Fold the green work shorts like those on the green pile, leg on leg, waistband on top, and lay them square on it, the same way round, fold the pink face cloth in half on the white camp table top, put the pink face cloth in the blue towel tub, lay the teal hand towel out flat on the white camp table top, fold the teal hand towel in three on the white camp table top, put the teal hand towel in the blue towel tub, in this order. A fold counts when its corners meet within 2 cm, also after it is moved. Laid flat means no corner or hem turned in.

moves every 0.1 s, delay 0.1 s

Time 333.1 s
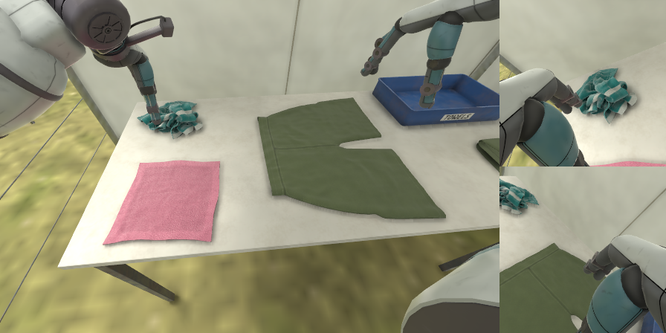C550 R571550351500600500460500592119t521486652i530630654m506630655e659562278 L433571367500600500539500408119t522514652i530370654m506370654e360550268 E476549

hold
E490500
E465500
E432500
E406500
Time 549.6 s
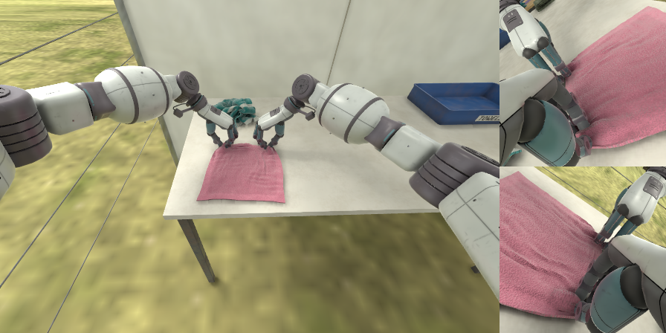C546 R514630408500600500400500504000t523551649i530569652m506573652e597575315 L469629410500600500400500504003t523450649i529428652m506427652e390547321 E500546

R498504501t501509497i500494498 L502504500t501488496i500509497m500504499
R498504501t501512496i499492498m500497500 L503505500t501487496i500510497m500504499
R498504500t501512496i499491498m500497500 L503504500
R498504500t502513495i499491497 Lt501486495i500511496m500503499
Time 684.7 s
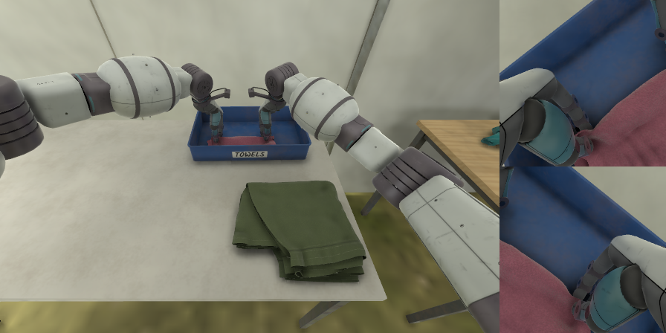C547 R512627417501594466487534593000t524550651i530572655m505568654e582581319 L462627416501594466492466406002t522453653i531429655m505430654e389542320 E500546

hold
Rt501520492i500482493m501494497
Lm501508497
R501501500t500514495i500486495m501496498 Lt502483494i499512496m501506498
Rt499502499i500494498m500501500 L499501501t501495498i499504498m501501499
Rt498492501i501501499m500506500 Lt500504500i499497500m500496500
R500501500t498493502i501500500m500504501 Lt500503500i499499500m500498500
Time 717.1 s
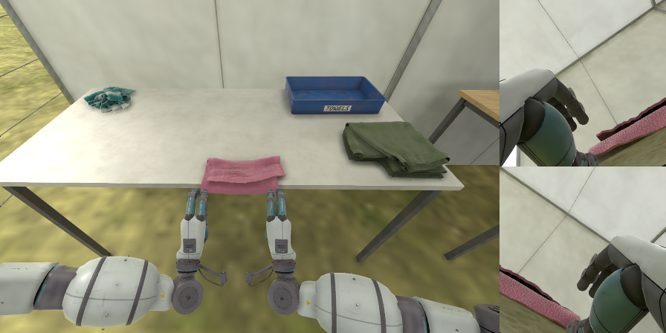C547 R514635343501510599500401510047t521525653i530591654m506592655e620623255 L459635343501511599500599489046t521475653i530409655m506409654e359599273 E500546

L500499500500500500500
L500499499
R500500501 L500500501
R501501507501500500500 L500501507501500500500
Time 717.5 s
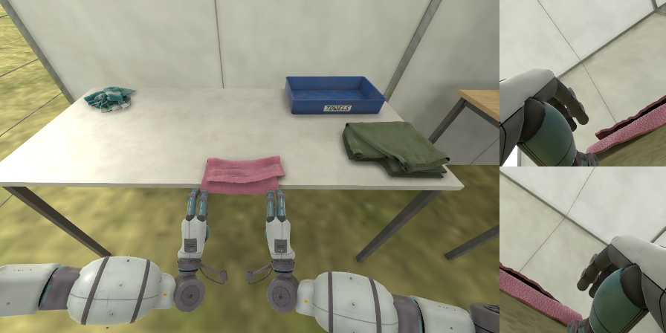C547 R514636343501509600500400509047t521525653i530591654m506592655e619623255 L458635344501509600500600491046t521475653i530409655m506409654e359600272 E500546

R501501513503501500500 L501500513503500500500
R500501516503501500500 L501500516503500500500
R500501516503500500500 L501501516503500500500
R500500515503500500500 L502501514503500500500
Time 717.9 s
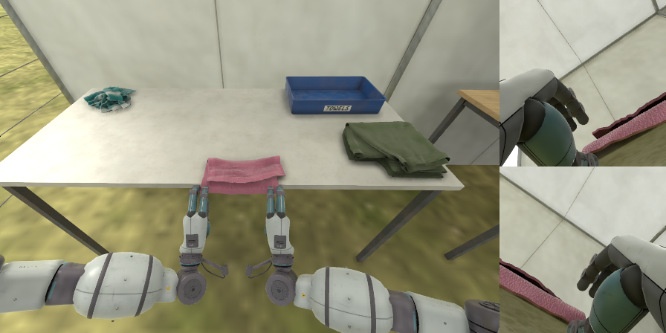C547 R514636347502506600500400506047t521525653i530591654m506592655e617624257 L459635348501506600500600494046t521475653i530409655m506409654e361600274 E500546

R501501513503500500500t501501500i500499500m500499500 L502501513503500500500e506500508
R501501511502500500500 L501500511503501500500
R500501509502500500500 L501500509
R500500507503500500500 L500501506502500500500
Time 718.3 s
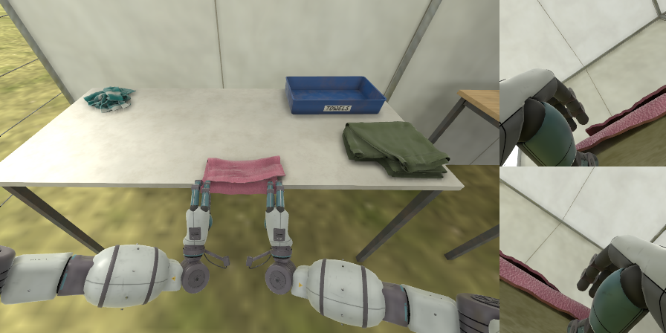C547 R514636353502502600500400502045t521525653i530591654m506591655e615624259 L459635354502501600500600499046t521475653i530409655m506409654e364601277 E500546

R500500504503500500500t500501500i500499500m500498500 L500501504503500499500t500498500i500502500m500502500e503507497
R500500502t500502500m500499500 L500500502t500497500m500501500
Rt500507499i500496499m500497499 Lt501492499i500505499m500502500
R500498500t500502500i500498500m500497500 L500498500t500497500i500503500m500502500
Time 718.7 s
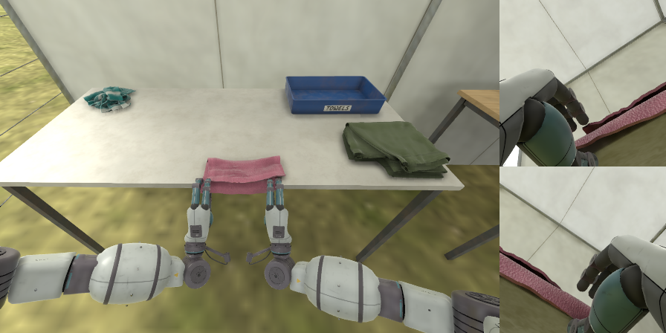C547 R514636355502498600500400498043t522526653i530590654m506590655e614624261 L460635356502498600501600502043t521474653i530410655m506410654e365603276 E500546

R500498500t500504500i500496500m500495500 L500499500t500496500i500505500m500505500
R500497500t500502501e501497503 L500498501
R500497500499500500500t500503500i500496500m500495500 L500498501t500497500i500505500m500505500
R500496501t500504500i500496500m500496500 L500497500499500500500t500497500i500504500m500505500
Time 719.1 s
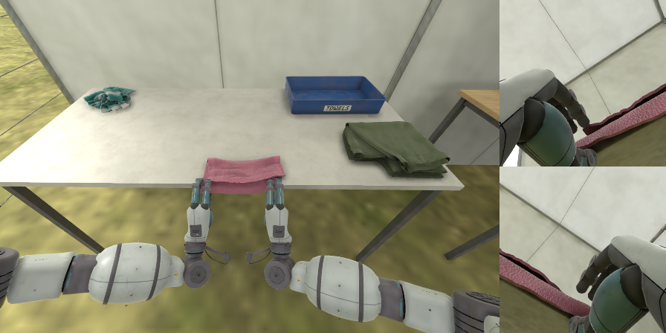C547 R514635355502499600500400499035t522530653i530586654m506585654e614624261 L460635356502498600501600502034t522469653i530415655m506414654e365602276 E500546

R500497500t500505500i500496500m500495500 Lt500497500i500504500m500505500
R500497500i500496500m500496500 L500498500t500497500i500504500m500505500
R500497501t500504500i500496500m500495500 L500498500t500496500i500505500m500505500
R500497501t500500499i500496500m500496500 Lt500497499i500502499m500501499
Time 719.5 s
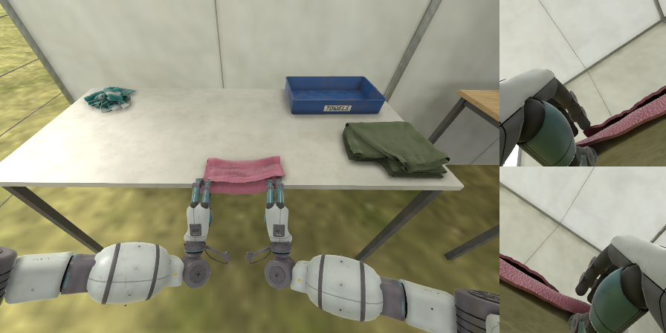C547 R514634355502500600500400500027t522533654i530581654m506580654e615623261 L459634356502499600501600501026t522466653i530420655m506420654e364602276 E500546

R500498501500500500500t500500499i500496500 Lt500493499i500504499m500501500
Rt500507499i500499500m500499500 L500499501t500491498i500504499m500501499
Rt501515497i500496498m500498498 Lt500491498m500502500
Rt501519496i500494498m500497498 L500499501500500500500t501491498i500503499
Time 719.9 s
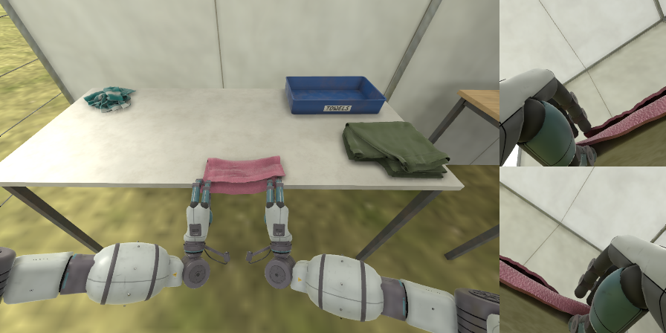C547 R514634355502500600500400500025t521531653i530577654m506576654e615623261 L459634356502500600501600500021t521465653i530425654m506422654e364602276 E500546

Rt502525494i499490497m500495498 Lt501492498i500503499m500502499
Rt502528492i499490497m500495499 Lt501495499m500502499
Rm500495499 Lt500495499i500503499
Rt502528491i500495498m500496499 Lt500496499m500502500
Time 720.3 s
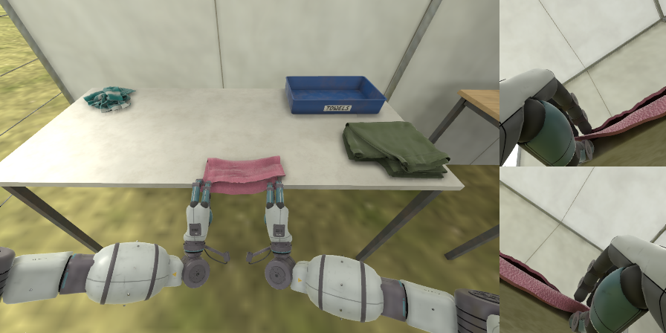C547 R514635355502501600500400501014t522536653i529568651m506571652e615623261 L459634356502500600500600500009t522456651i530429653m506425653e364601276 E500546

Ri500496499m500497499 Lt500495499i500503499m500502500
Rt502528491m501497499 Lt500495499i500503500m500503500
R500495500501500500500i500497500 Lt500495499i500504500
Rt502529491m500498500 Lt500494499i499506499m500503500
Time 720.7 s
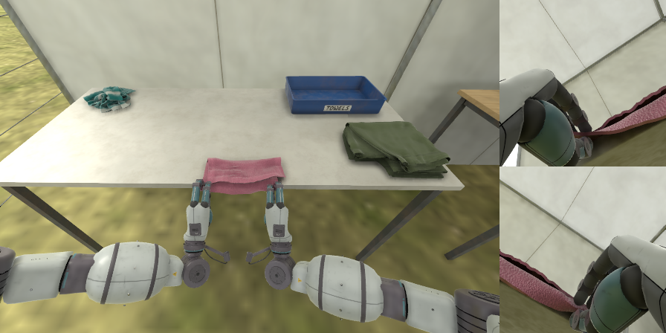C547 R514635355502501600500400501008t522537654i529563650m506567651e615623261 L459634356502500600501600500003t522452650i530430652m506427653e364601276 E500546

R500495500i500497499m500498500 Lt501492498i499507498m500503499
Rt503530490i500497499m500498500 Lt501491497i499508497m500504499
Rt503531490i500497499m500498500 Lt501489496i500510497m500504499
Rm500498500 Lt501489496
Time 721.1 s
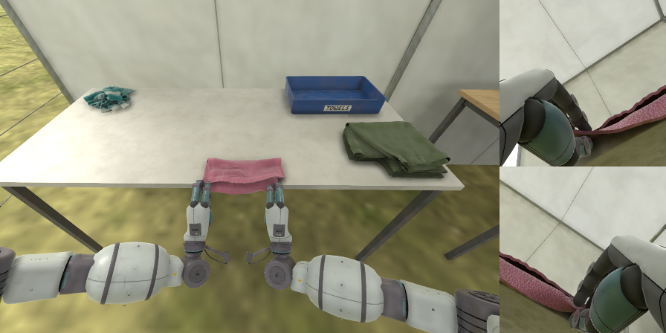C547 R514635355501501600500400501006t522536654i529561650m506565651e615623261 L459634356502500600501600500000t522451651i529430653m506431652e364602276 E500546

Ri500497499 Lt501488496i500511497
Rt503532490m500498500 Lt501486495i500512496m501502500
Lt502485494i499513495m501503499
Ri500497499 Lt502483494i499514495m500504499
Rt503533489m500498499
Ri500496499 Lt502482494
Rm500498499 L500499500t502482493i500515494m501504498
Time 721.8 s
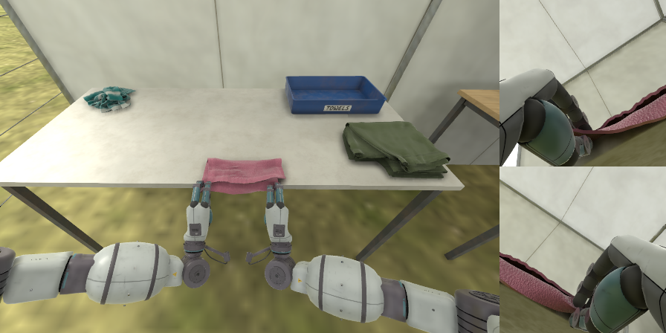C547 R514635355502501600500400501004t522537654i529560650m506562651e615623261 L459634356502500600501600500000t522450651i529431654m506434652e364602276 E500546

Rt502530490i500498499m500499500 Lt502481493i500516494
R500496500t501522495i500504502m500504502
Rt500510498i501512504m500510503
R499497500502501499500t500505498i501515504m500512503 Lm500505499
R500499500t500508498i501513504
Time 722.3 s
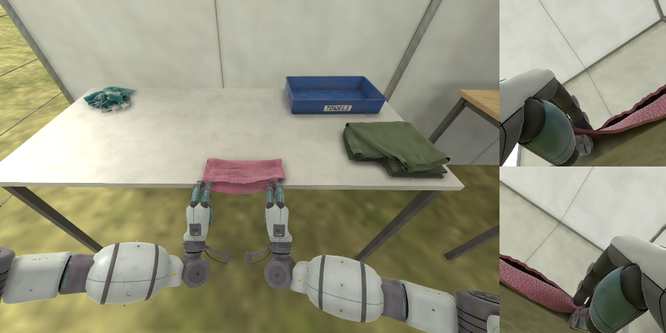C547 R514634355502500600500400500015t521534655i530569653m506570653e615623261 L459634356502500600500600500000t523450652i530431654m507434653e364602276 E500546

R500501500502500500500t500507497i500509501m500507501 Lm500505498
R500502499t500512497i500502500m500503500 Li499517494
Rt500509497i500503500m500505501 Lt502480492
R499501499t500511497i500501500m500502500
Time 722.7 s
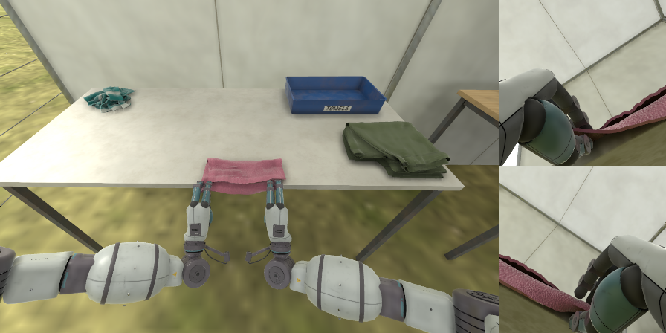C547 R514634355502499600500400499021t521534654i530576654m506576654e614624261 L460633356502500600501600500000t523450652i531432655m506435653e364602276 E500546

Rt500507497i500505500m500505500 Lm500505498
R499501499t500508497i500503500m500503500 Li498516493
Rt501504497i500506500m500506500
R500501499t501505498i500502500m500502500 Lt502479492i498517493
